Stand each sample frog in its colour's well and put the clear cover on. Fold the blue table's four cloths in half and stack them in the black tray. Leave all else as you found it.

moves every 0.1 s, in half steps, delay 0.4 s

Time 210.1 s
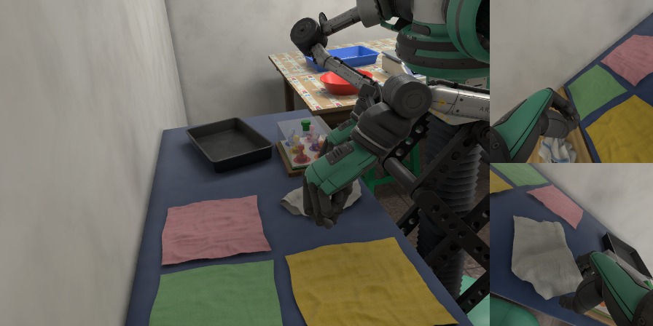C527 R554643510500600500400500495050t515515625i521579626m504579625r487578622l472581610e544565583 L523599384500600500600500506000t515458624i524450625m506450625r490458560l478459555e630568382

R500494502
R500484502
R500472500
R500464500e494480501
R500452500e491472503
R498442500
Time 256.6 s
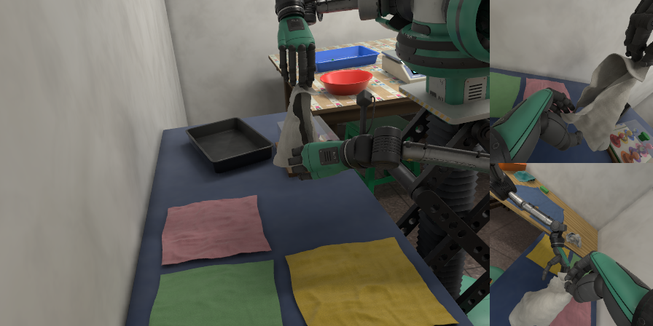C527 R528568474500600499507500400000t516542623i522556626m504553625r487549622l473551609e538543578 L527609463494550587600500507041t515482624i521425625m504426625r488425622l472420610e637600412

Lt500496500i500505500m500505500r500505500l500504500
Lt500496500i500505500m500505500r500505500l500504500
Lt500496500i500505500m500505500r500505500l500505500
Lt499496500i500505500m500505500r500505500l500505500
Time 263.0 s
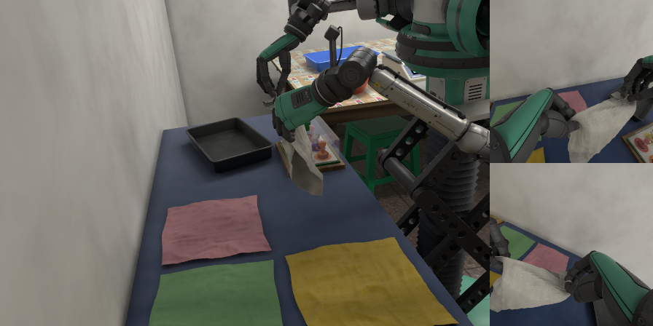C527 R511578493497598479400496497000t515542623i522555626m504553625r487549622l473551609e542545589 L515585454496578563600500507000t515463626i521449626m504451626r487453622l472451609e610590397

R494504509498520498500 L497488495
R495502507498516498500 L496490497496500501500
R497502506498512498500 L498492498
R497502506500508500500 L498494498498500500500
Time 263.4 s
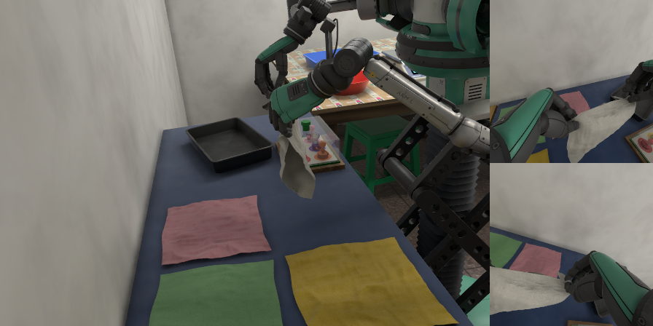C527 R509579495495597478401498516000t516542623i522555626m504553625r487549622l473551609e541545587 L514582454497580559600499507000t515462626i521449626m504451626r487453622l472451609e607588396

R500500502500504500500
R500500500500502500500
hold
hold
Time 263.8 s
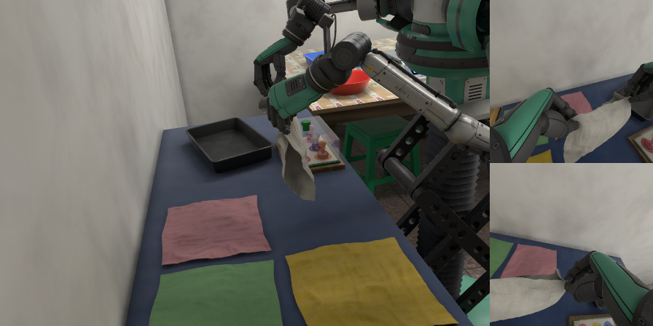C527 R508580496494597477404500526000t516542623i522555626m504552624r487549622l473551609e540546586 L513581453496582557600500507000t515462626i521449626m504451626r487453622l472451609e605587395

hold
hold
hold
hold
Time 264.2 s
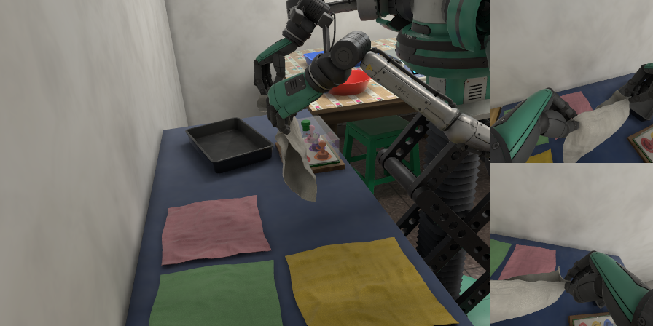C527 R508580496493597477404500528000t516542623i522555626m504551624r487549622l473551609e540546585 L513581453496582557600500507000t515462626i521449626m504451626r487453622l472451609e604586395

hold
hold
hold
hold
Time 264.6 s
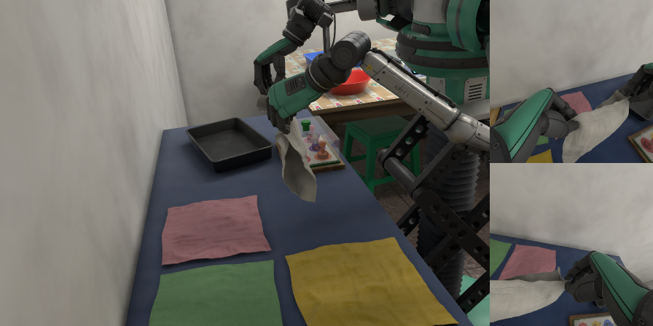C527 R508580496493597477404500528000t516542623i522555626m504551624r487549622l473551609e540546585 L513581453496582557600500507000t515462626i521449626m504451626r487453622l472451609e604586395

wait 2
R466500498 L466498496
R450500495 L450498495
R520500503e501498504 L518500501
R616500512e506500513 L616502512e599514489
R582496508e504500511 L584498508e561518500
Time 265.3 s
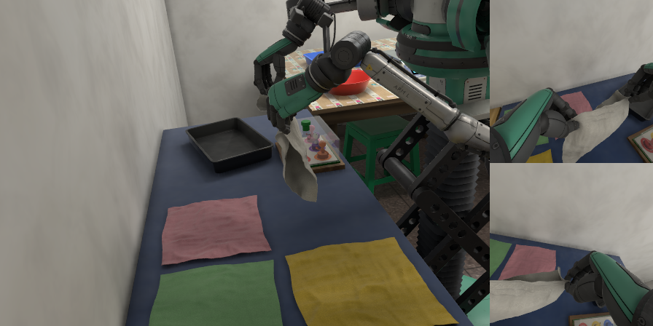C527 R508580496493597477404500528000t516542623i522555626m504551624r487549622l473551609e540546585 L513581453496582557600500507000t515462626i521449626m504451626r487453622l472451609e604586395

R454494494e497496493 L454494494e447512527
R392500490 L393498488e404502528
R489506502 L488506500e499504504
R599504513 L597506513e588518495
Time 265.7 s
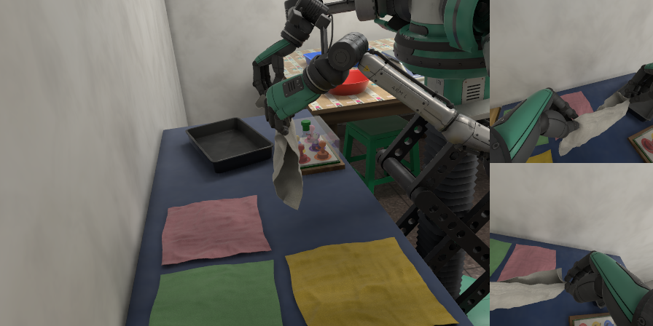C527 R511581496494597477404500528000t516542623i522555626m504551624r487549622l473551609e541546586 L516581453497582557600499507000t515462626i521449626m504451626r487453622l472451609e608587394

R552494505 L552496507e530512503
R435490491 L436490493e430494516
R414502491 L417498490
R476508500 L476506498
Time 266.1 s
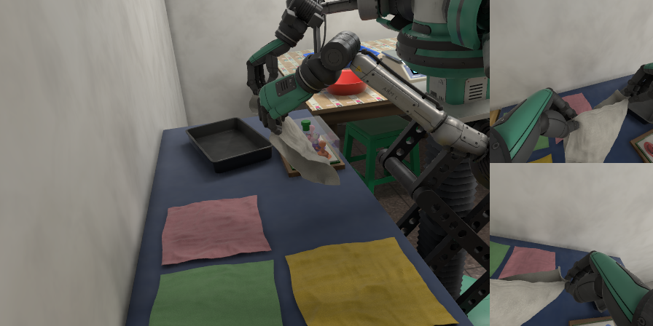C527 R505581496494597477404501528000t516542623i522555626m504551624r487549622l473551609e540546585 L510581452497582557600499507000t515462626i521449626m504451626r488453622l472451609e602589398

R524504504 L524504502
hold
L516492501500500502500
L504498501
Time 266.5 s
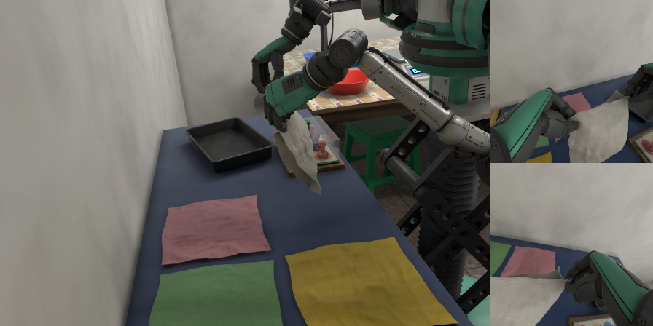C527 R505580496493597477404500528000t515542623i522555626m504551624r487549622l473551609e540546585 L510580453496582557600500507000t515462626i521449626m504451626r488453622l472451609e600589399

hold
hold
R500500500
hold
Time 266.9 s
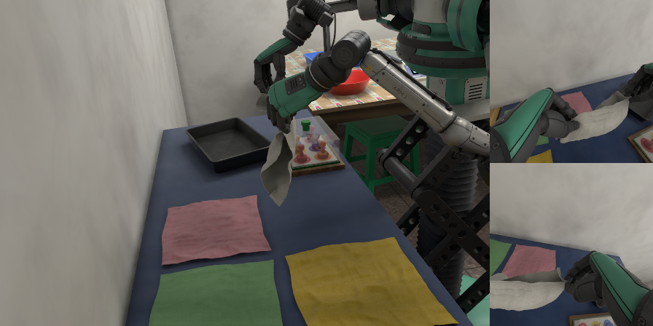C527 R509580496493597477404500528000t515542623i522555626m504551624r487549622l473551609e540546585 L513580453496582557600500507000t515462626i521449626m504451626r488453622l472451609e603590398

hold
hold
hold
hold
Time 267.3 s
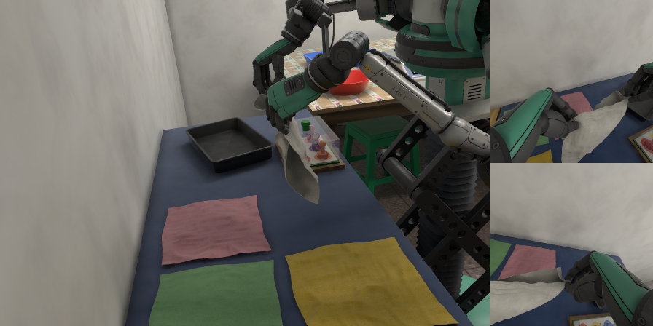C527 R508580496494597477404500528000t515542623i522555626m504551624r487549622l473551609e540546585 L512581453496582557600500507000t515462626i521449626m504451626r488453622l472451609e603590398

hold
hold
hold
hold
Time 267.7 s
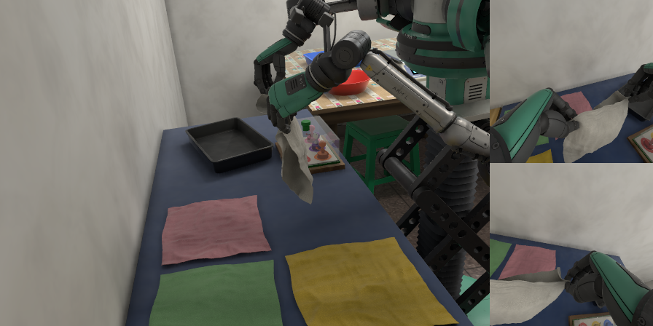C527 R508580496493597477404500528000t515542623i522555626m504551624r487549622l473551609e540546585 L513580453496582557600500507000t515462626i521449626m504451626r488453622l472451609e603590398

hold
hold
hold
hold
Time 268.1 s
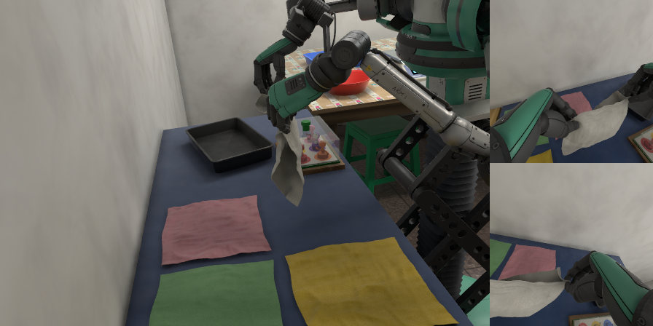C527 R508580496493597477404500528000t515542623i522555626m504551624r487549622l473551609e540546585 L513580453496582557600500507000t515462626i521449626m504451626r488453622l472451609e603590398

hold
hold
hold
hold
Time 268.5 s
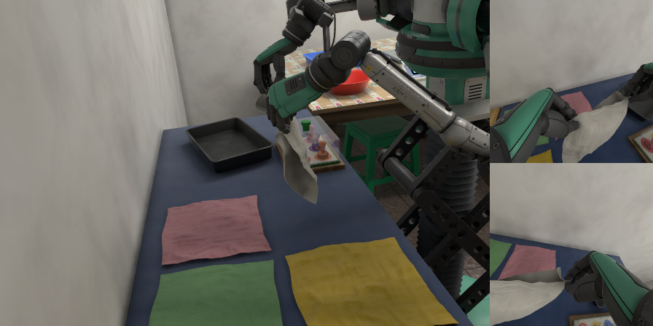C527 R508580496493597477404500528000t515542623i522555626m504551624r487549622l473551609e540546585 L513580453496582557600500507000t515462626i521449626m504451626r488453622l472451609e603590398

hold
hold
hold
hold
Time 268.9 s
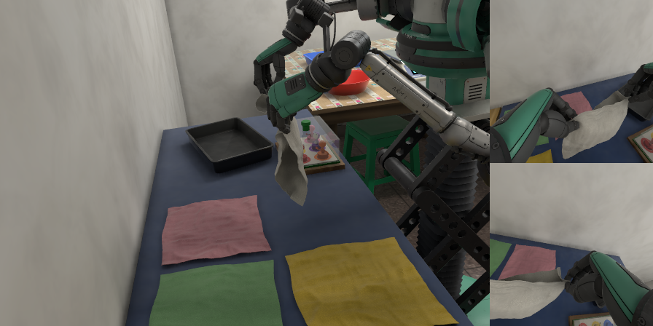C527 R508580496493597477404500528000t515542623i522555626m504551624r487549622l473551609e540546585 L513580453496582557600500507000t515462626i521449626m504451626r488453622l472451609e603590398

hold
hold
hold
hold
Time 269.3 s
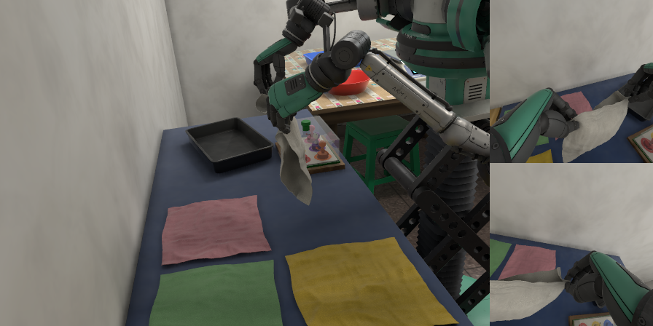C527 R508580496493597477404500528000t515542623i522555626m504551624r487549622l473551609e540546585 L513580453496582557600500507000t515462626i521449626m504451626r488453622l472451609e603590398

hold
hold
R502500500 L498500502500502500500
R504502499500502500500 L494502501500506500500
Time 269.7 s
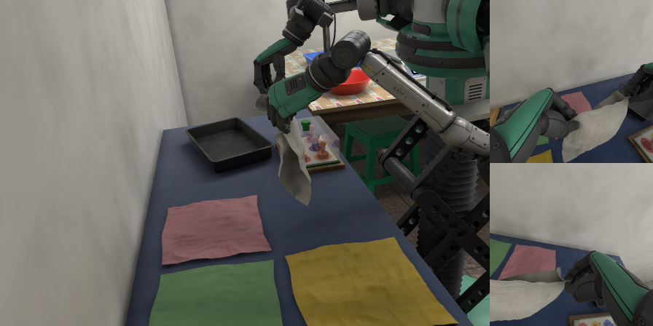C527 R508580496493597477404500528000t515542623i522555626m504551624r487549622l473551609e540546585 L513580453496582557600500507000t515462626i521449626m504451626r488453622l472451609e603590398

R506504499500504500500 L491504503500510500500
R509506497500504500500 L487506504500512500500
R511510498500506500500 L483510505500516500500
R515512496500506500500 L481510505500520500500
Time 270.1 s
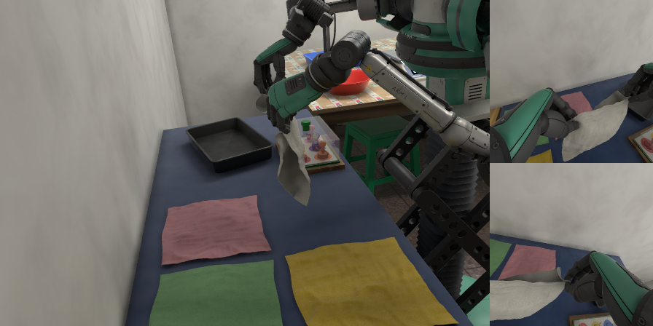C527 R508580496493597477404500528000t515542623i522555626m504551624r487549622l473551609e540546585 L513581453497582557600500506000t515462626i521449626m504451626r488453622l472451609e603590398

R517514495500508500500 L477512506500522500500
R517514495500508500500 L474512508500524502500
R517514495500508500500 L474514510500526502500
R517514495500508500500 L474514508500526500500
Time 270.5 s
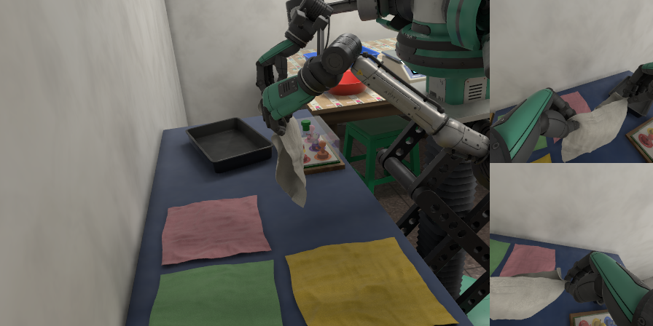C527 R510582496493597477405500531000t515542623i522555626m504551624r487549622l473551609e540547584 L510582454502582557600500498000t515462626i521449626m504451626r488453622l472451609e600589399

R517514495500508500500 L474514508500526500500
R519514495500510500500 L474514510500526500500
R519514495500510500500e496500489 L474514510500526502500
R519514495500508500500e494490487 L472514509502526502500
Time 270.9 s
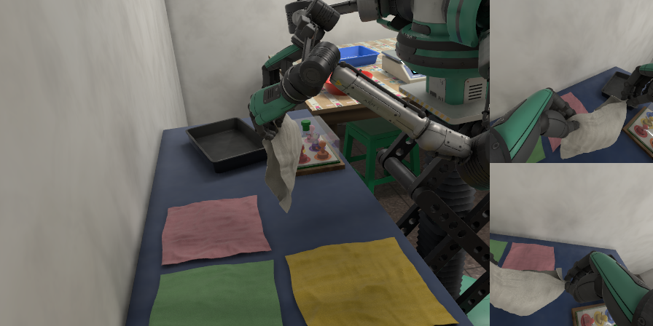C527 R513584495491597478407500536000t515542623i522555626m504551624r487549622l473551609e539549582 L506585455511582556598500481000t515462626i521449626m504451626r488453622l472451609e594588401

R515514494500508500500e494486489 L474514508500526500500
R515514494500508498500e494490487 L478514508500524500500
R513510496498506500500e498492489 L481508507500520500500
R513508498500506500500e497492493 L483510505500516500500
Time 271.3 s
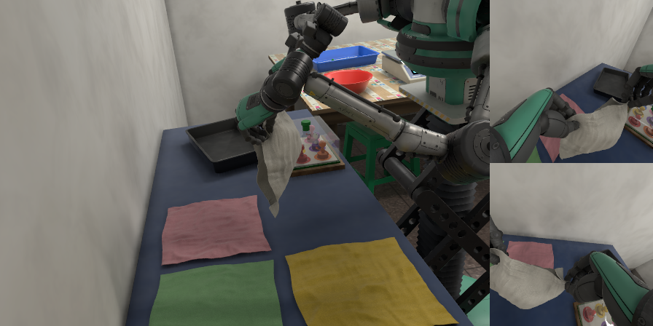C527 R516587494490597478409500542000t515542623i522555626m504551624r487549622l473551609e539550579 L501588457521582553593500464000t515462626i521449626m504451626r488453622l472451609e586587404

R511506498500504500500e497488493 L487506504500512502500
R509506497500504500500e495482491 L489506504500510502500
Re497482495 L493504503500508500500
R504502499 L495502503500506500500
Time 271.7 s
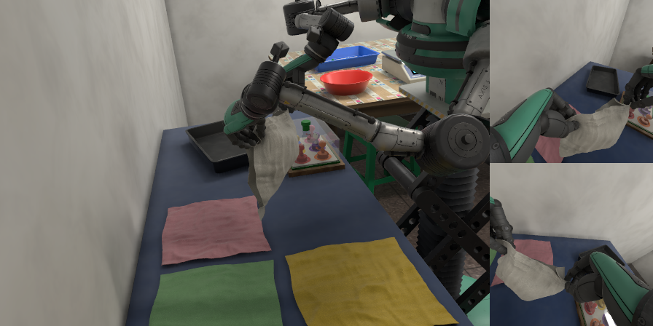C527 R519590493489597479411500546000t515542623i522555626m504551624r487549622l473551609e538548576 L497590458530582549586500448000t515462626i521449626m504451626r488453622l472451609e578584409

Re500492498
hold
hold
hold
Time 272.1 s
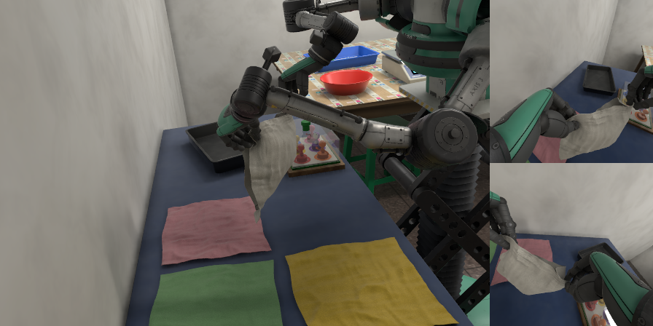C527 R521592492488597479413500549000t515542623i522555626m504551624r487549622l473551609e537545575 L495592459534582547581500442000t515462626i521449626m504451626r488453622l472451609e574582411

R500500500
hold
hold
Li499498501
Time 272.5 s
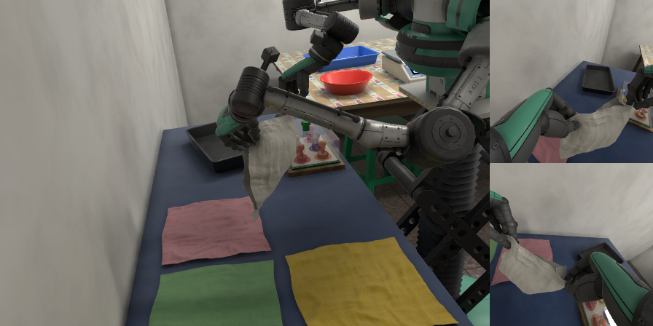C527 R521592492488597479413500549000t515542623i522555626m504551624r487549622l473551609e537544575 L494592459534582546581500441000t515462626i521449626m504451626r488453622l472451609e574582411

hold
Li499498501
Li500498501
Li500498500
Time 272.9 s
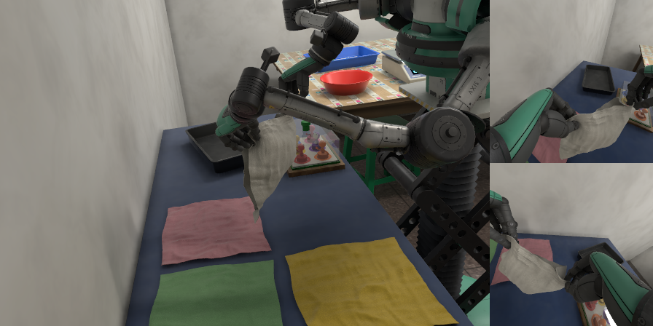C527 R521592492488597479413500549000t515542623i522555626m504551624r487549622l473551609e537544575 L494592459534582546581500441000t515462625i521449626m504451626r488453622l472451609e574582411

L500500500i500498500
Li500498500m500506497
Li500498500
Li500498500
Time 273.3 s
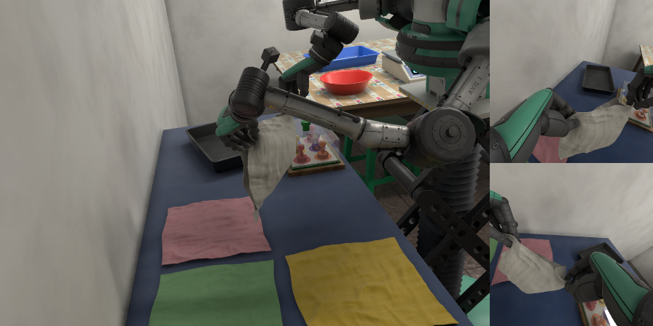C527 R521592492488597479413500549000t515542623i522555626m504551624r487549622l473551609e537544575 L494592459534582546581500441000t516458625i521443627m504450627r488453622l472451609e574582411

Li500498500
Li500498500
Li500498500
Li500498500
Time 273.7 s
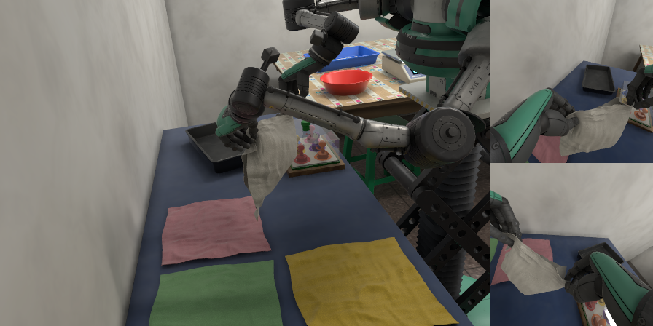C527 R521592492488597479413500549000t515542623i522555626m504551624r487549622l473551609e537544575 L494592459534582546581500441000t517454624i521439628m503451626r488453622l472451609e574582411

Li500498500
Li500498500
Li500498500
Li500498500
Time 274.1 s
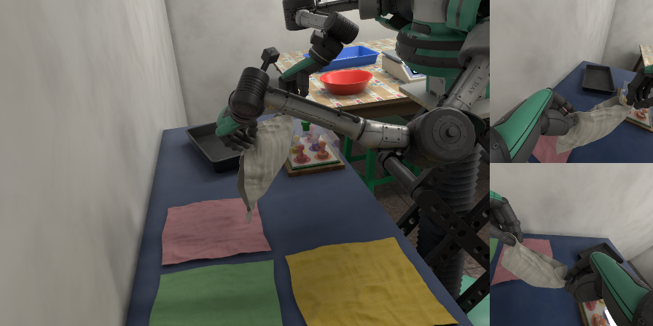C527 R521592492488597479413500549000t515542623i522555626m504551624r487549622l473551609e537544575 L494592459534582546581500441000t518452623i521436628m504452626r488453622l472451609e574582411

Li500498500
Li500498500
Li500498500
Li500498500
